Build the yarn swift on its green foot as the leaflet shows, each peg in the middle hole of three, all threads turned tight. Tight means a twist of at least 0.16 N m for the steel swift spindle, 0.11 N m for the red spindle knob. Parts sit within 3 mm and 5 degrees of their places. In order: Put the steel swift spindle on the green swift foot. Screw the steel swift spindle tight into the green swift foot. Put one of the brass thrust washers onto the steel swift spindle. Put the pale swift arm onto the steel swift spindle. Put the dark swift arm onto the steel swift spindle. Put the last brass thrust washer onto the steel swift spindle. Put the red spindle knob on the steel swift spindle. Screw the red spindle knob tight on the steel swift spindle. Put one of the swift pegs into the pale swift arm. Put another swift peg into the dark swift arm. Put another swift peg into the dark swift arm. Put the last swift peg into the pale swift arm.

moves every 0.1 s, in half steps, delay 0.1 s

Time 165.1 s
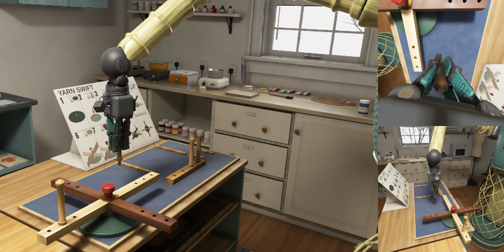C516 R448588499502600500435501576008e535461550

R409500437
R419502445
R428506454
R444514465
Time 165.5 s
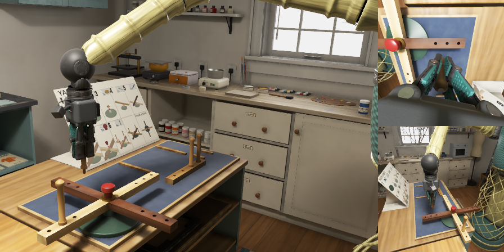C516 R427588484502600500434501575008e525471534

R459522474
R477518487
hold
R502500508
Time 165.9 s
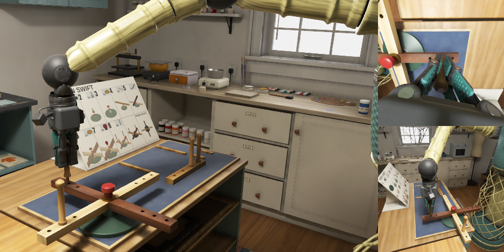C516 R420592478501600500434501576008e520479524

hold
hold
hold
hold
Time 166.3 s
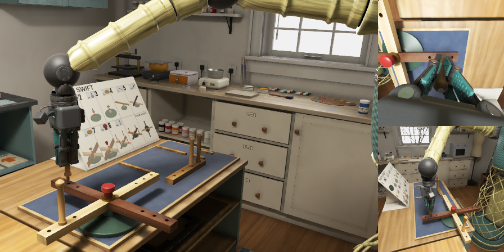C516 R420591479500600500434501576008e520479524

hold
hold
hold
R502502502
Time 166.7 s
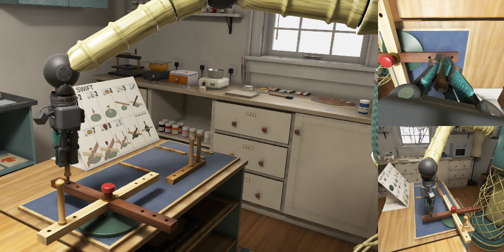C516 R420591479500600500434500576008e520479524

R504502504
hold
hold
R502502502
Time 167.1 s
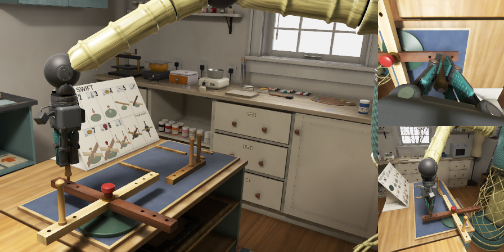C516 R420591479500600500434500576008e520479525

hold
hold
R502506504
R502510504
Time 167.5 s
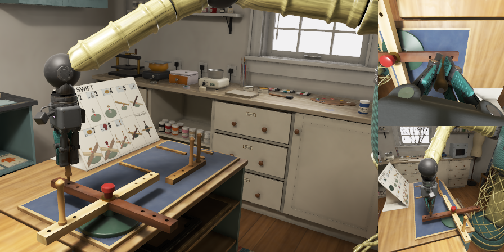C516 R420591479500600500434500576008e520479525

R502512504
R500510502e489520473
R500510502e489520473
R500512502e490516469
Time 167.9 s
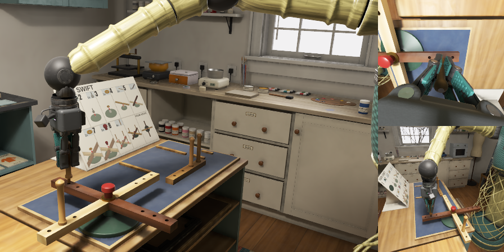C516 R420593479501600500434500576008e520480525

R500510502e492508467
R502512502e492508467
R502512502e490512467
R502512502e492512469
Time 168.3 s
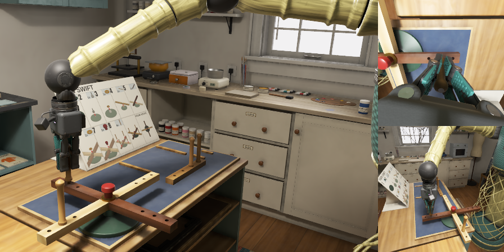C516 R420595479500600500434500576008e520482525

R500510502e492512469
R502510502
R502508502
hold
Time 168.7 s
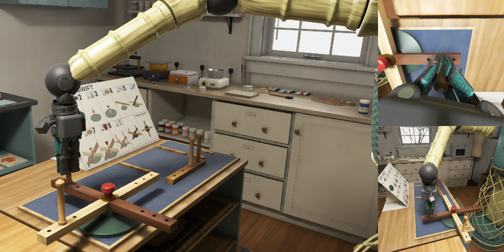C516 R420597479500600500435501576008e520483525

R500504504
hold
R502502502
hold
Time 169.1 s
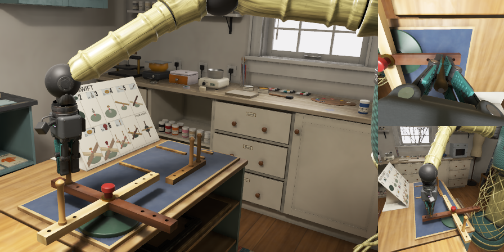C516 R420598479500600500434501576008e520484525

R502502502500500500521
hold
hold
hold
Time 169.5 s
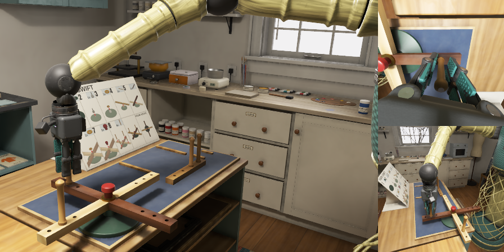C516 R420598479500600500434500576029e520483525

hold
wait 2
R500484502
R500458502
R502422504
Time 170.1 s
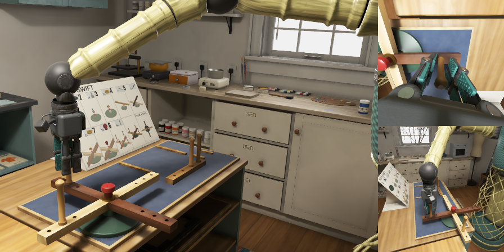C516 R420595479500600500434500576029e520482525

R508398508e507438490
R525390523e517426511
R548400541
R571428562
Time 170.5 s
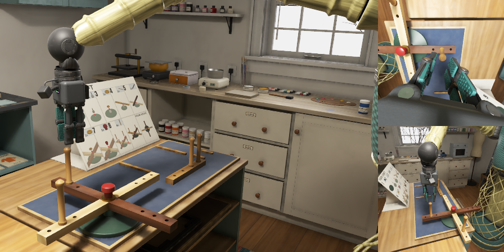C516 R424573482500600500434500576029e524467530

R588458577
R597484584e551444563
R599502584e551458563
R601516586e549464557
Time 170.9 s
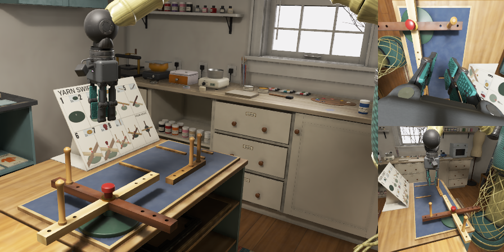C516 R444564498499600500434499576029e538450548

R599522586e547470551
R600526582e547476549
R600532582e546480545
R597536584e546482541
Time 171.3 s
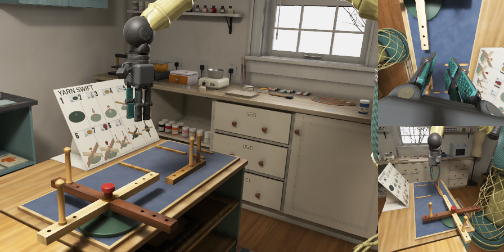C516 R466568515499600500434500575029e553444566

R595542583e544488539
R596544579e544492537
R592546577e540494532
R586546573e536496528
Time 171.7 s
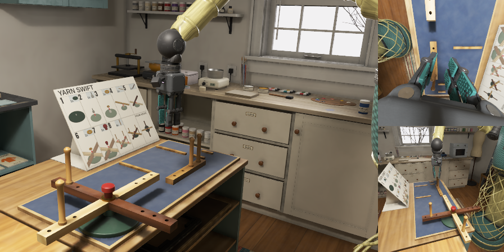C516 R485576530499600500434500575029e567443580

R575546564e531498524
R553542547e519500513
R530532528e510498505
R506522506
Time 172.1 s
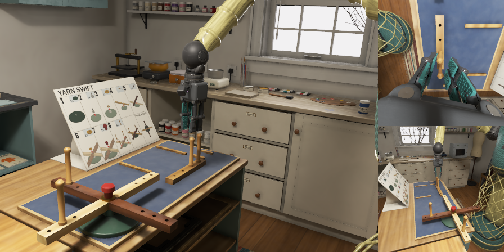C516 R505585546499600499435500576029e577445589

R488512491
hold
hold
hold
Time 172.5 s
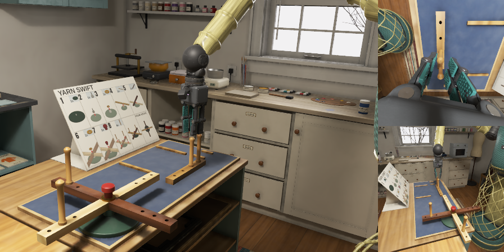C516 R504587545500600500434500575029e575446588

hold
hold
hold
hold
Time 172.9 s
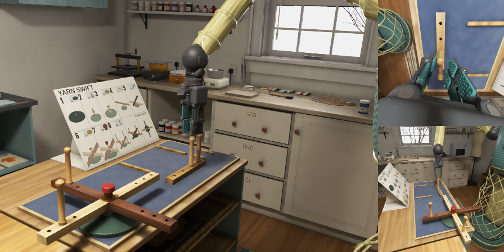C516 R504587545500600500434500575029e577446589

hold
hold
hold
R488506495
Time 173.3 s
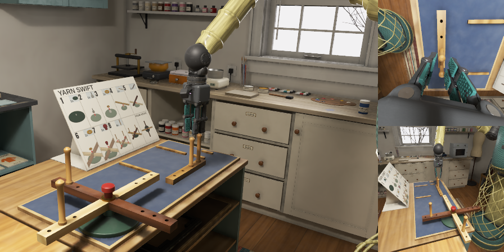C516 R505587546500600500435500576029e576446589

R490504495
R494506500
R494508502
hold
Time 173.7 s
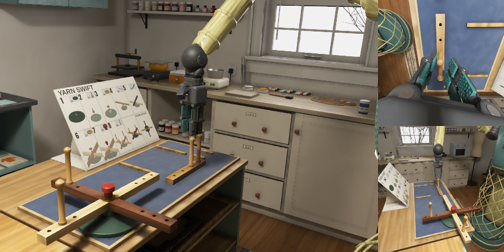C516 R503587545500600500434500575029e575446588

R494504502
hold
hold
hold
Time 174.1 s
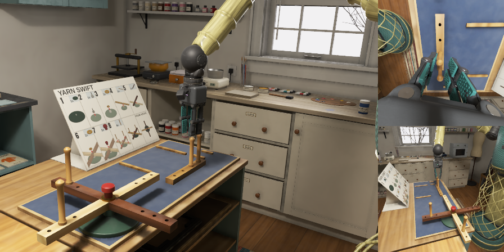C516 R503587545500600500434500576029e574446587

hold
hold
hold
hold
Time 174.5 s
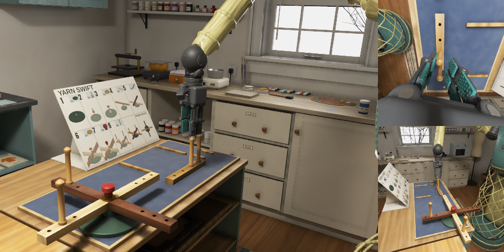C516 R503587545500600500434500576029e574446587

hold
hold
hold
hold
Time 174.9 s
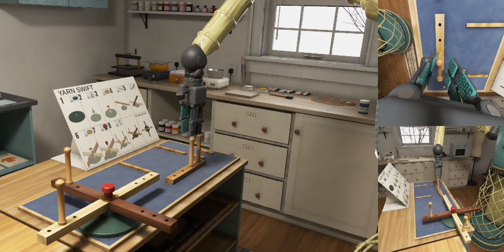C516 R503587545500600500434500576029e574446587

hold
R500502502
R504500504
R506500506
hold
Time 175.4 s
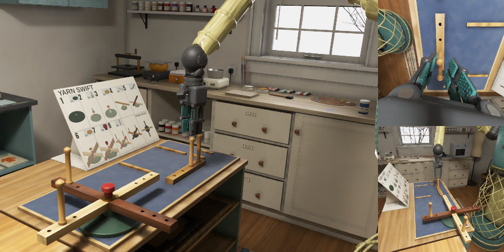C516 R503587545500600500434500576029e575446588

hold
hold
R496518500
R498532500
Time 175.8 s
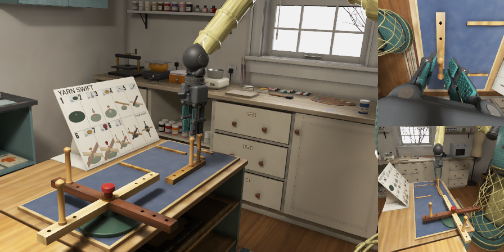C516 R504587546500600500434500576029e575446588

R500542502
R498548502e496508502
R498552502e492514502
R496552502e490512497
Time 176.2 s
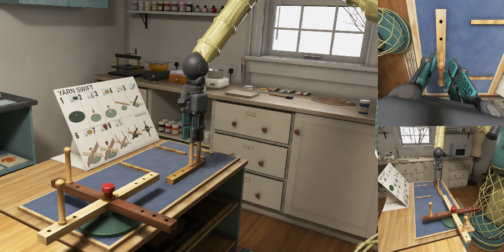C516 R504595545500600500435500576029e571450587

R498552502e488512495
R498550502e488512495
R498540502e494504498
R498528502e498500498
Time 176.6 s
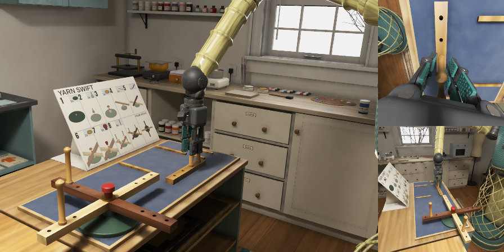C516 R504604545500600500434500576029e566457586

R498514502e506490500
hold
hold
R498504500500500500471
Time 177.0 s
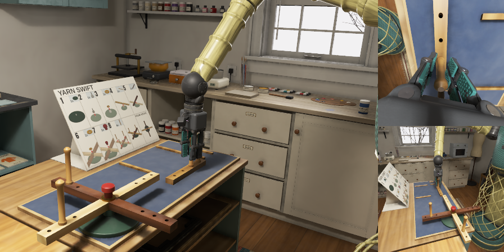C516 R504609546500600500435500576029e565459586

hold
R496504502
hold
hold
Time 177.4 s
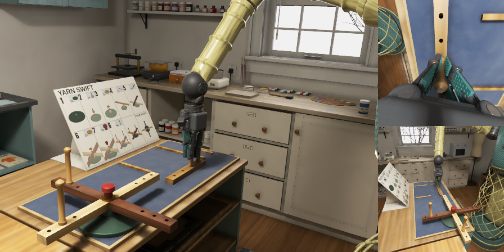C516 R504609545500600500435500576008e565459586

hold
R498486502
R498468500
R496452498e534454508
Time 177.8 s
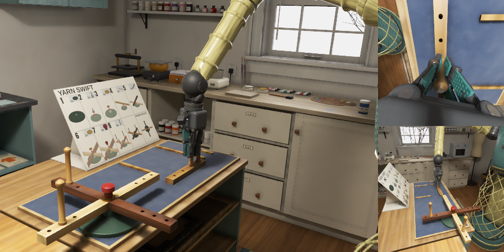C516 R504606546500600500435500576008e565458586

R495446488e532452504
R488450457e511450485
R480460423e484452463
R474468398e465454446
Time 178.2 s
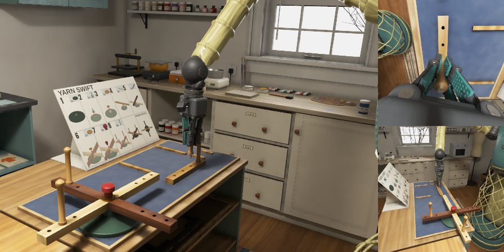C516 R503596541500600500434500576008e568450585

R474474386e457460438
R474480384e456466433
R472484386e456470429
R474488386e456474427
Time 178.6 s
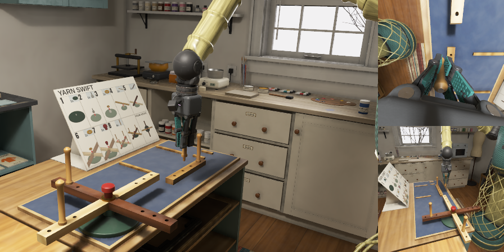C516 R497589513500600501434500576008e557445571

R474490386e456478425
R472492384e456480421
R472494384e457484417
R472498384e459486416
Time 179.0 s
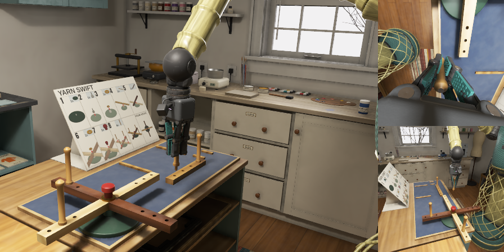C516 R493586491500600500435500576008e544443554

R472500384e463490416
R475504382
R476506386498500500500
R480512399e467508414
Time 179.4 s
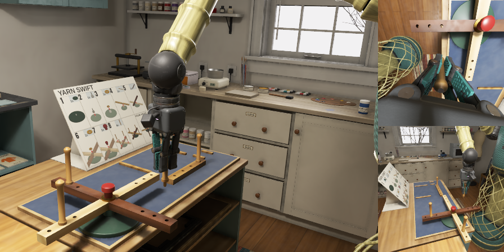C516 R486586463501600500435500576008e534445535

R485516413e468518422
R495520444
R506518472
R504512494
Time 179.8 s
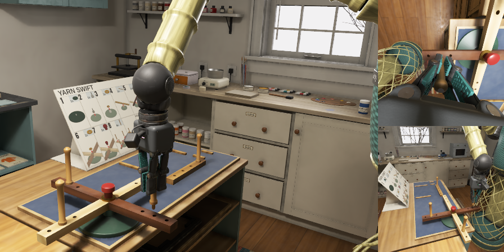C516 R481590441502600501434500575008e528448521

R498508500
hold
hold
hold
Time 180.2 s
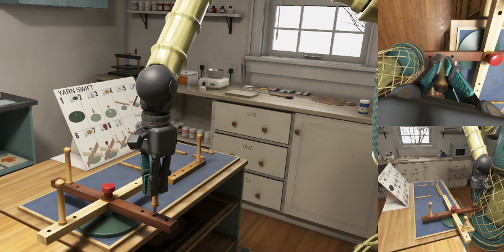C516 R482591441501600500435501576008e527449519

hold
hold
hold
hold
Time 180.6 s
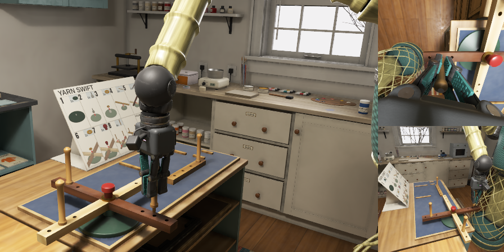C516 R482591441501600500435501576008e527449520

R500504500
hold
hold
R502500506
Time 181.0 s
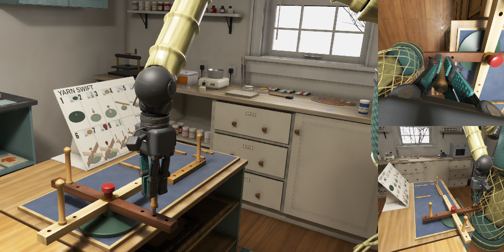C516 R482591441501600500434501576008e527449520

hold
hold
R500504502
R500508502
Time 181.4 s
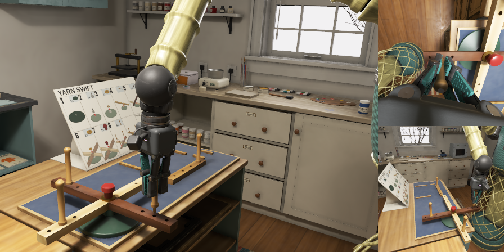C516 R482591441501600500435501576008e527449520

R502510504
R500510504
R500510504
R500512502
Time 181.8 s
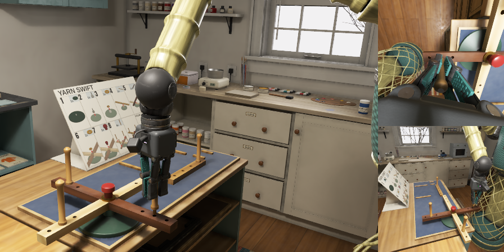C516 R482593441501600500435501576008e526450519

R500512502
R500510504
R502510504
R502510502
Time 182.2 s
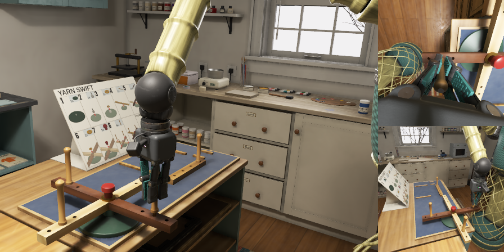C516 R482595441501600500435501576008e526451519

R500512502
R500512502
R500510504
R500506504e489518477
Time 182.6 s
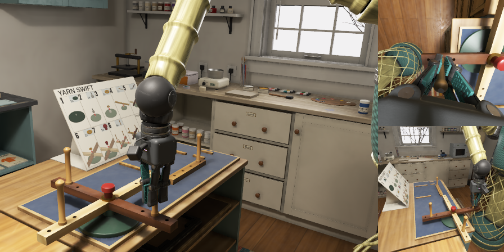C516 R482597441501600500435501576008e525452518

R500504502e489518477
Re492508471
hold
hold
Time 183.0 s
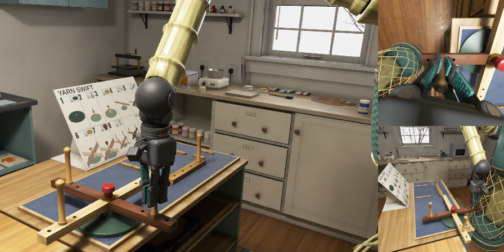C516 R482597441501600500434501576008e525453519

hold
R500504504500500500521
hold
hold
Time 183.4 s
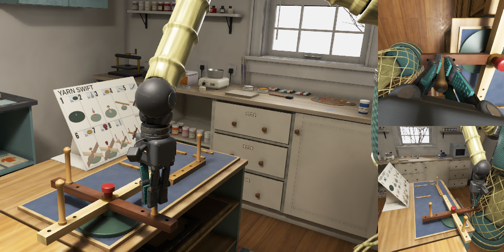C516 R482598441501600500435501576016e525453518

hold
hold
hold
R502484502
R502460502
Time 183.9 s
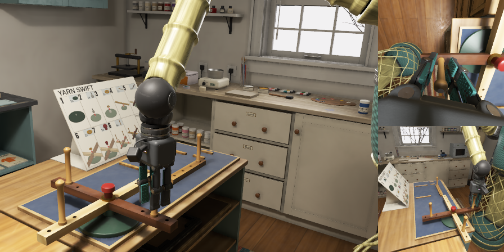C516 R482597441501600500434501576029e525454518

R500428504e512462493
R500406504e518454499
R500408504
R502424508
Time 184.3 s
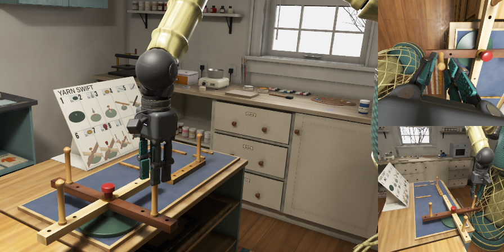C516 R482583441500600500434500576029e530444522

R506446530
R513464561e519482527
R521480595e525488549
R527492620e531486558
